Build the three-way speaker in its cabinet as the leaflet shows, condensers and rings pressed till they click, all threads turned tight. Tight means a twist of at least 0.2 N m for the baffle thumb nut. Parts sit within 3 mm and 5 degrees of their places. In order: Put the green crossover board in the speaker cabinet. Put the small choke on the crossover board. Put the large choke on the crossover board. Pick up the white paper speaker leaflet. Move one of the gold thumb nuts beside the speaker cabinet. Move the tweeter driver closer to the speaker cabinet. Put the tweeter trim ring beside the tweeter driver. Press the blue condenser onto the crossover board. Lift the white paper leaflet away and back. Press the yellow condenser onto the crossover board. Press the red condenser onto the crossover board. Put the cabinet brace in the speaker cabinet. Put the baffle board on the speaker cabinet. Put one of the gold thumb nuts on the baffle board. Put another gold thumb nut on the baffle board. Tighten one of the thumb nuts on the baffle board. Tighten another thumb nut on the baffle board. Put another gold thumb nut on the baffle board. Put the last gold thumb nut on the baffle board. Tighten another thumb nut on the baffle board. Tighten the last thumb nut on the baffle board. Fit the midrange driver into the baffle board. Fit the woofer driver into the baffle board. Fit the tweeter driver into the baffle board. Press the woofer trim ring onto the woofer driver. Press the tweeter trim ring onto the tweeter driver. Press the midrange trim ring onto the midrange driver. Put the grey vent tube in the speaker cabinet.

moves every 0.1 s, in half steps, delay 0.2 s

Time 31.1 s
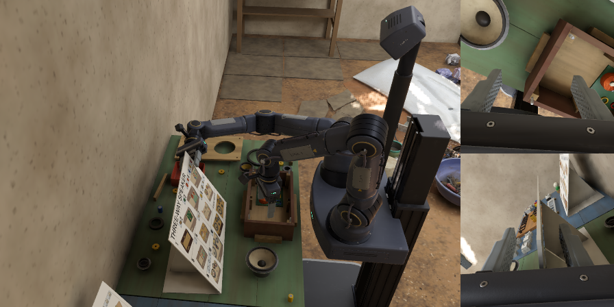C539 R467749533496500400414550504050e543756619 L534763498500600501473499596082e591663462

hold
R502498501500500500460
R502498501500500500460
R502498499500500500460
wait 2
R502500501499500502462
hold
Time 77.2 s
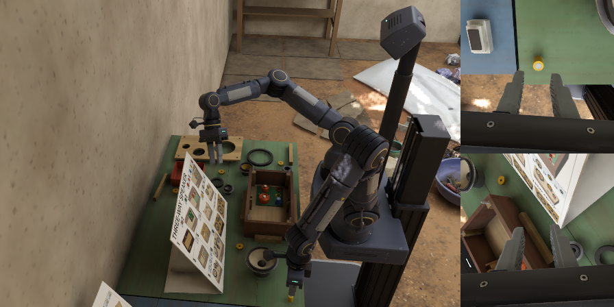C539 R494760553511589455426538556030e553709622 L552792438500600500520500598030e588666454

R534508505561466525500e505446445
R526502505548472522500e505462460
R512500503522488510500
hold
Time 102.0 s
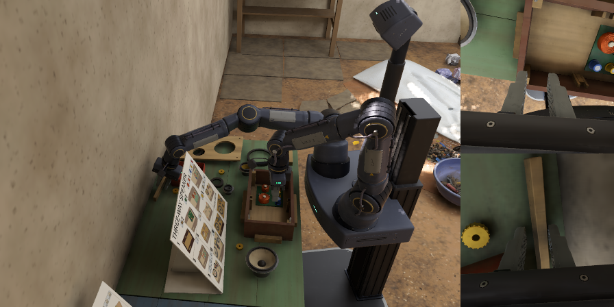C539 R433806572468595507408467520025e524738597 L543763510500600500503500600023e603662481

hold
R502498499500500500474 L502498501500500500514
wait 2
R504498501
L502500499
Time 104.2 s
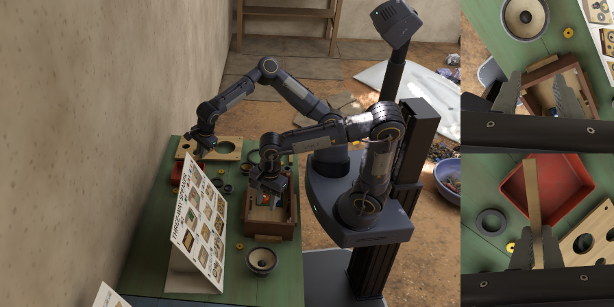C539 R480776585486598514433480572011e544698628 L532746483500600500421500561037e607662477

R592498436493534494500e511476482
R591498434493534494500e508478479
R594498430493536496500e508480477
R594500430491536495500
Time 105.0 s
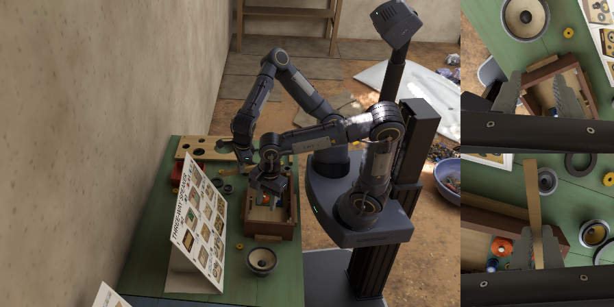C539 R520775557498600507478492597011e550687619 L532746483500600500421500561037e607662477

R589504431490534497500e499488465
R584510436490534499500e496492462
R563524453494526500500
R540534469496518499500
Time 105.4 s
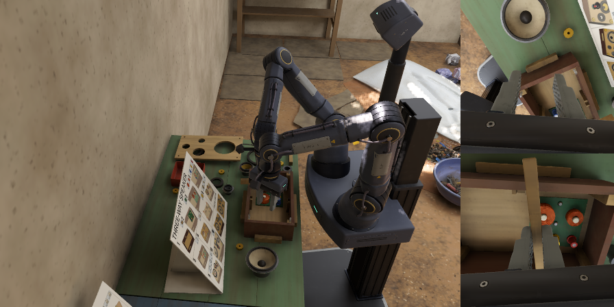C539 R539777543500600502503498600011e551683611 L532746483500600500421500561037e606662477

R518526486
R507508498498502499500
hold
hold
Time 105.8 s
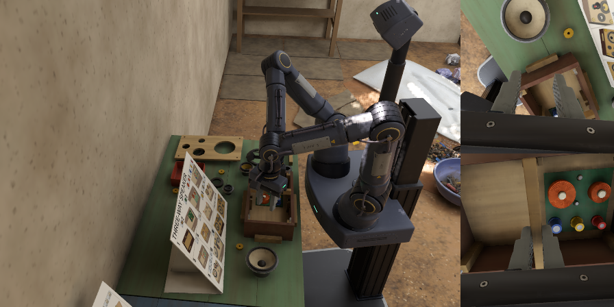C539 R544782539500600500511500599011e549684606 L532746483500600500421500561037e606662477

R504504501497500495500
R506510502496500491500
R504516501498500491500
R500518500500500494500
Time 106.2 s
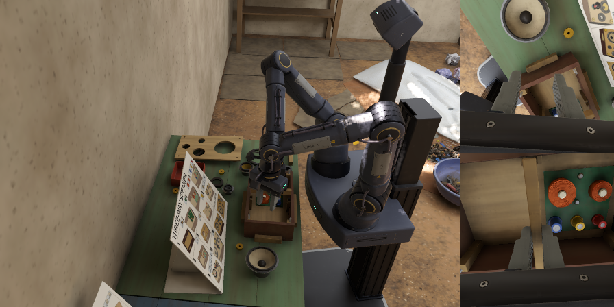C539 R545783539504600499511501599011e548685607 L532746483500600500421500561037e606662477

R496512501
R491504504499500502500 L502498501
R493506502502500509500
R496510501502500515500
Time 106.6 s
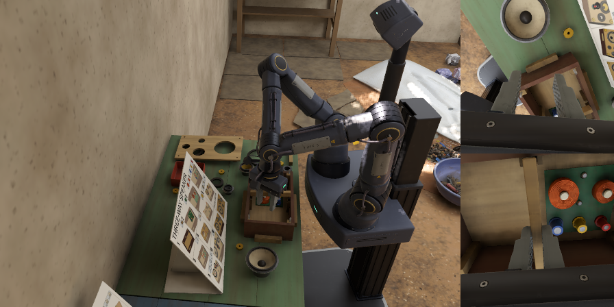C539 R544786539507600498511501599011e546687607 L532746483500600500421500561037e606662477

hold
R498502501
R498500501499500502500
hold
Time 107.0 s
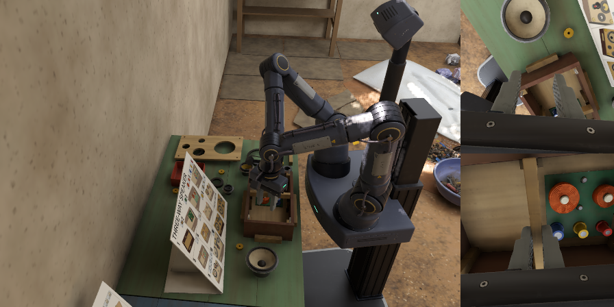C539 R543787539501600499511501599011e547686605 L532746483500600500421500561037e606662477

hold
R499502502
R504508501
R504514501
R504516501
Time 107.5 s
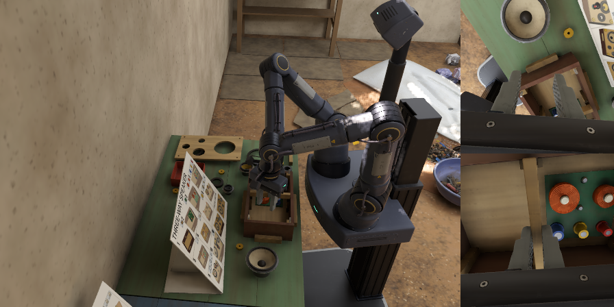C539 R543788539500600499511501599011e547686604 L532746483500600500421500561037e606662477

R502516501
R502516501
R502516501e488514497
R502512501
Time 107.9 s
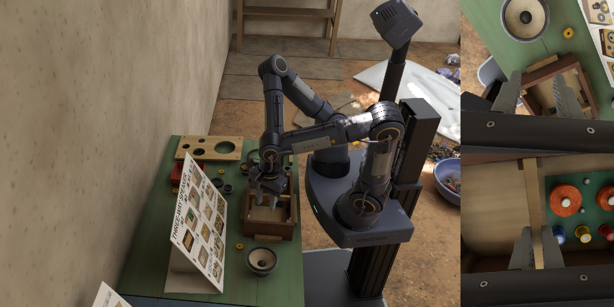C539 R544791539500600499511501599011e545687603 L532746483500600500421500561037e606662477

R502506501
hold
hold
R502506501500500500540
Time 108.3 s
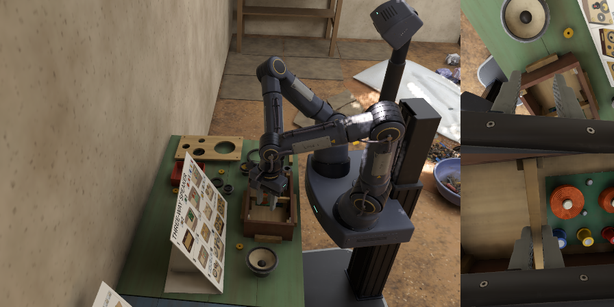C539 R544793539500600499511501599011e544689603 L532746483500600500421500561037e606662477

R502506501500500500540
R502506501500500500540
R502506501500500500540
R502506501500500500540
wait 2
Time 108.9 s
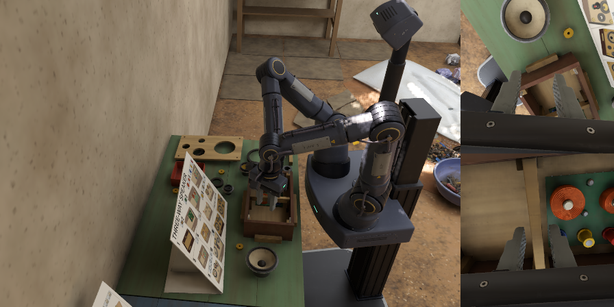C539 R544794539500600500511500599042e544689602 L532746483500600500421500561037e606662477

hold
R502482501
R501454502
R494434513498492499500
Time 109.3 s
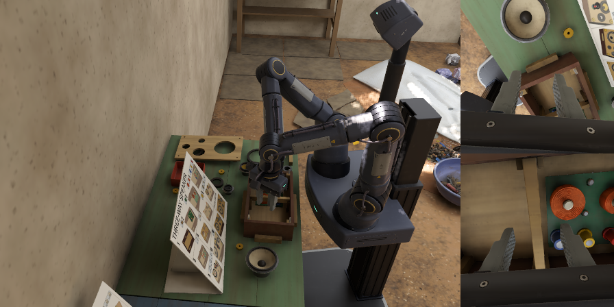C539 R544793539500600500511500599053e545688603 L532746483500600500421500561037e606662477

R480426534498476499500
R466442557500464500500e532488573
R453470574499456502500e523502575
R446488585500450500500e520510576
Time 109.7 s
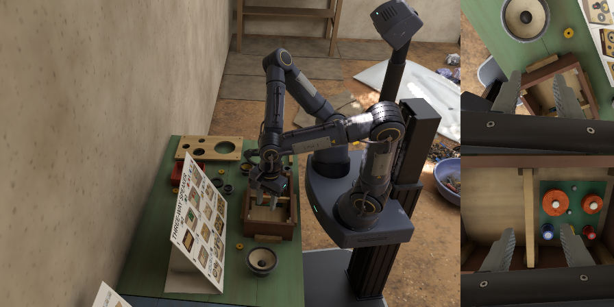C539 R539779545500600499496501600053e552683614 L532746483500600500421500561037e606662477

R445500586500450500500e518516569
R446504585500452500500e516520562
R443506588499450502500e516520561
R443506588499448502500e514522556
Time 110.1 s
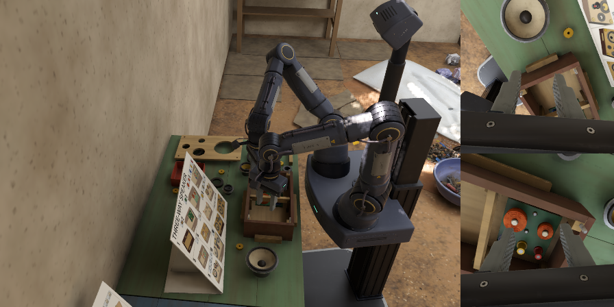C539 R527778563500600498460502592053e556686630 L532746483500600500421500561037e606662477

R446504585500450500500e511526549
R446504583500452500500e509528544
R447504585500452500500e507530541
R448504583500450500500e504532536
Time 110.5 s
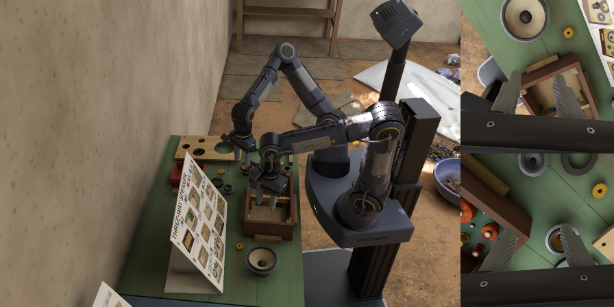C539 R514779582501600497429503571053e559692641 L532746483500600500421500561037e606662477

R446506585500450500500e501536534
R446504585499450502500e498536531
R443504586501450502500e494538528
R445504586502450501500
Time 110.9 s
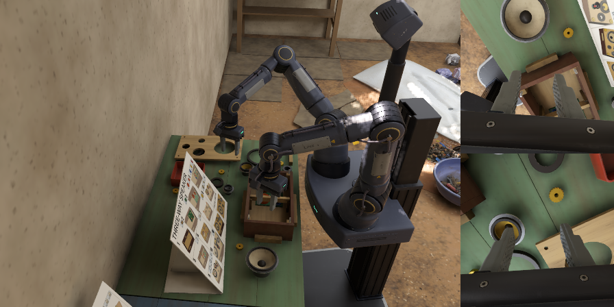C539 R502780601503600496408504540053e560699649 L532746483500600500421500561037e606662477

R446504585500450500500
R446506585500450500500
R446512583500450500500
R456522569502458501500
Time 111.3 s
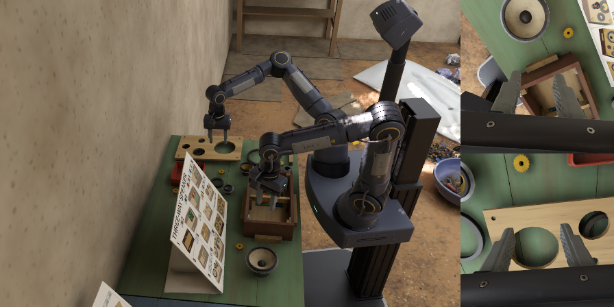C539 R490782620504600497400504504053e558707653 L532746483500600500421500561037e606662477

R473534544502470501500e480542505
R485532523502480501500
R494516507
hold
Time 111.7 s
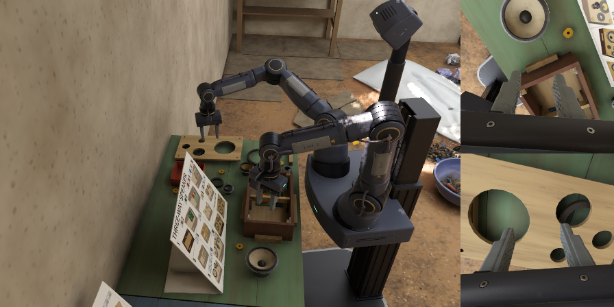C539 R483788631506600498402505479053e554716654 L532746483500600500421500561037e607662477

hold
hold
R502498499
hold
R503498497
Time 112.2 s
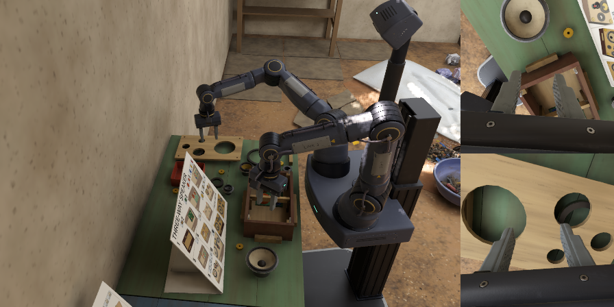C539 R482789631505600499402505479053e554716654 L532746483500600500421500561037e607662477

hold
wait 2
R501522496
R501544496
R501548496499498502500
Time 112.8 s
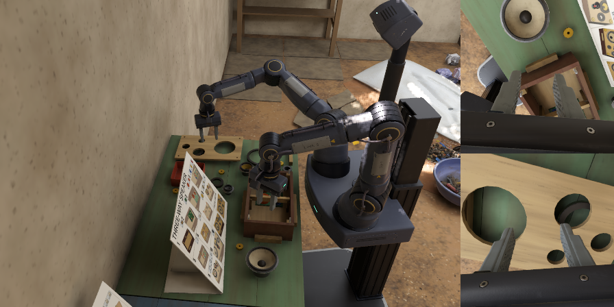C539 R482789631505600499402505479053e553717654 L532746483500600500421500561037e606662477

R502540499
R502536499
R502532499
R501526498
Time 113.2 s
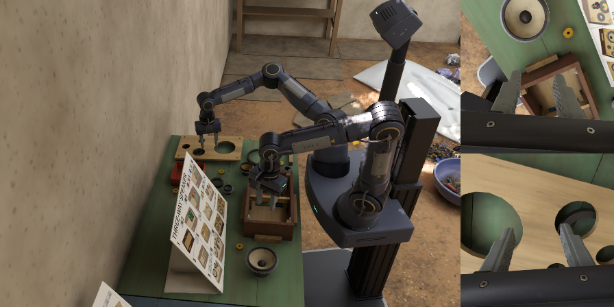C539 R482799630504600499403504478053e552721655 L532746483500600500421500561037e606662477

R502518499e495520503
R502508499e498512501
Re498504499
hold
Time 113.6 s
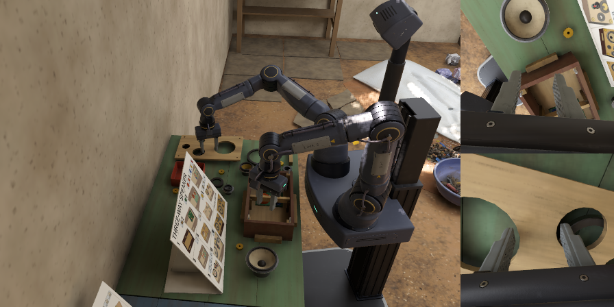C539 R482805630505600499403504478053e551724655 L532746483500600500421500561037e607662477

hold
R502498501500500500460
R502498499500500500460
R502498499502500501460
hold
